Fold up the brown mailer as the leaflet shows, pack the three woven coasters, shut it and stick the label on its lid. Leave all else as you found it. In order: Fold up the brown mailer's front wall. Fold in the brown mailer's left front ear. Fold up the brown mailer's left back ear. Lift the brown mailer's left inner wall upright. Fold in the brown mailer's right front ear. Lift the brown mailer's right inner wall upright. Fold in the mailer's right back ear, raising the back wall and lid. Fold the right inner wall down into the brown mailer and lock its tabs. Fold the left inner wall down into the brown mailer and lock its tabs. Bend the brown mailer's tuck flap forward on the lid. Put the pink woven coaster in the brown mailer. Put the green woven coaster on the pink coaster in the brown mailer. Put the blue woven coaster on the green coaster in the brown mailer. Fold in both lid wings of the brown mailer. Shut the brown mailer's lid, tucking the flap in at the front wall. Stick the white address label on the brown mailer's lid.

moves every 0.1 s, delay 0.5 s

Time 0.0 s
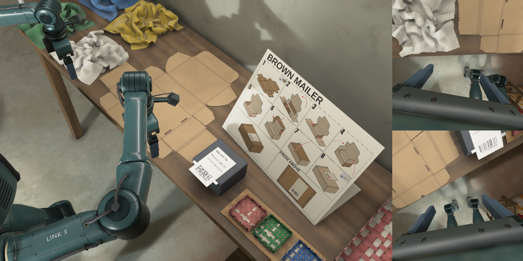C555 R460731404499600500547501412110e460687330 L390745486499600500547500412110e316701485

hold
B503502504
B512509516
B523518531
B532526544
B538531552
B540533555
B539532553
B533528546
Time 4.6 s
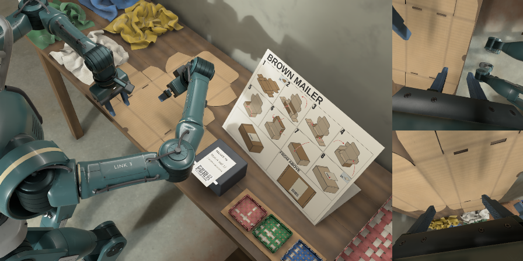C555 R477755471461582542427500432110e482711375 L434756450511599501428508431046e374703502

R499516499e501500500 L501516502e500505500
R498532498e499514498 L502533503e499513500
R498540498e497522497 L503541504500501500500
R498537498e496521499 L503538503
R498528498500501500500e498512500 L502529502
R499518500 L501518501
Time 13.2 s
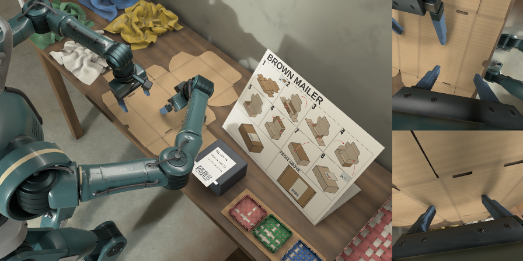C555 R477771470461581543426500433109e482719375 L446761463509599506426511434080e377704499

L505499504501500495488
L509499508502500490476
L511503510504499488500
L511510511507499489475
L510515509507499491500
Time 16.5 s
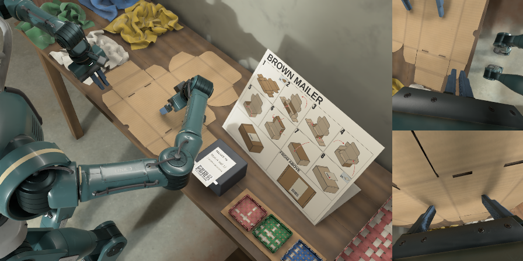C555 R477771470462581544426502433109e482718374 L422753469525597500428519433013e348703513

L505531496500500501500e507514494
L501519500
L501508501
hold
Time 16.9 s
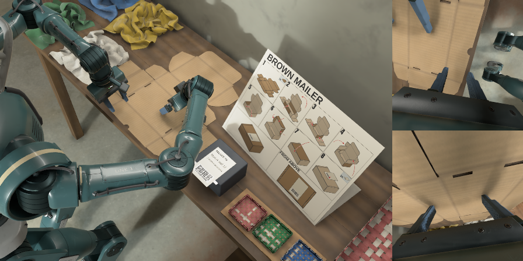C555 R477771470461581544426501433109e482719374 L433761457515599507426516435045e370705504

hold
L503503505
L506502508501500498500
L506498509508500491500
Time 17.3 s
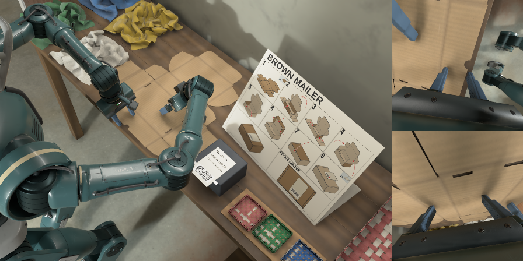C555 R477771470461581544426501433109e482718374 L436773454513599509425516435045e375710500

R497517498 L506493508514499484500
L504490506516499482500
L505487507514499484500
R496517498500499497500 L506486508508499490500
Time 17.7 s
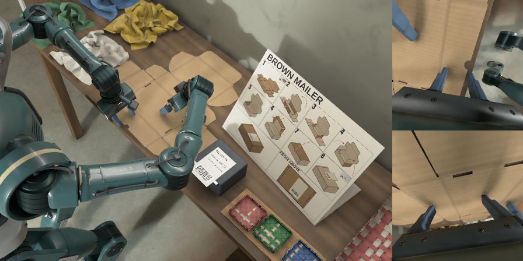C555 R477771470461581544426501433108e482718374 L436773454512599508425515436047e375710500

L508486509
L511486511498500502500
L513487512495500506500
L511491511496499505500
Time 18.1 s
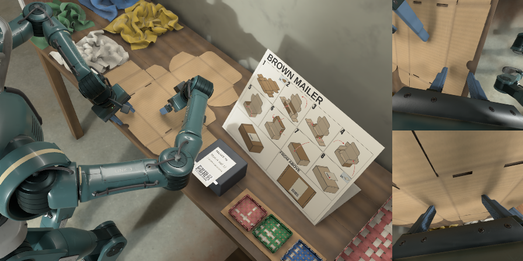C555 R477771470462581544426502433108e482718374 L437770455531592525430539440047e375708500

hold
hold
hold
L508496509497501503500
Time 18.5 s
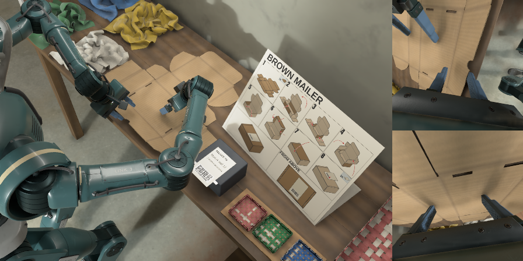C555 R477771470462581544426502433108e482719374 L439765456532591525431540440047e375705501

L514492514492501506500
L518491518490501507500
L518493517491501506500
L517495516495500503500e502497499
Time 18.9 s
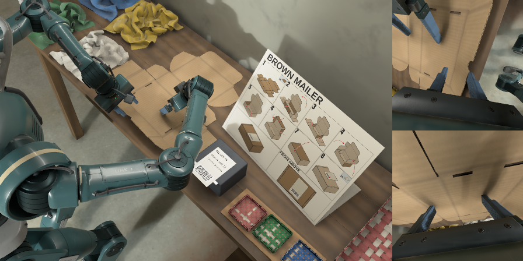C555 R477771470461581544426502433108e482718374 L440764458528593522430536439046e375704501

L517497516499499499500e501496500
L518502517503499494500
L519507517506499492500
L517513515506500492500
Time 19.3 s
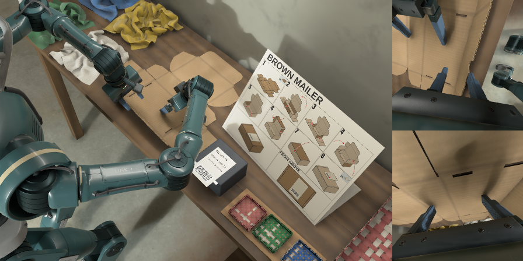C555 R477771470461581544426502433108e482718374 L445761462520597511426523437046e374704501

L514517513505500493500
L511518510504499494500
L508517508504499496500
L506516506
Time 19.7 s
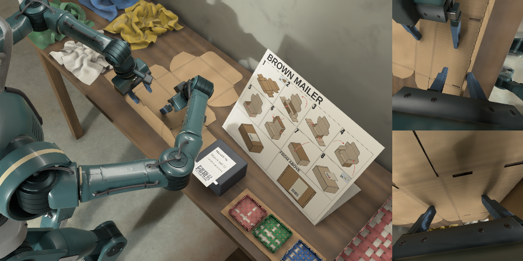C555 R477771470461581544426502433108e482719374 L452760468523597511427525436046e375703501

L504513505
L497498499496500504500
L488481492492501508485
L476473483490502511500
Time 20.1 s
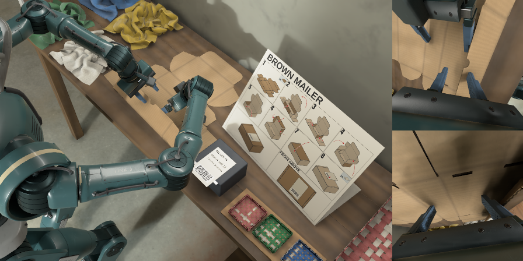C555 R477771470462581545426502433108e482719374 L456764471531593517430535438046e376706501

R497517498e500504497 L466474479489502511460e490487507
Re499506497 L460482490491501506466e476491515
L456488505494500500500e460495523
L456491516496500496500
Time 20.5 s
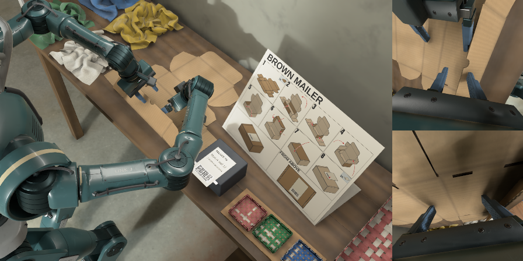C555 R477771470461581544426501433108e482719374 L455763471527595515428530437045e376705500

L458493521497500494500
L460494524498499492500
L462494523498499493500
L476496515499500496500
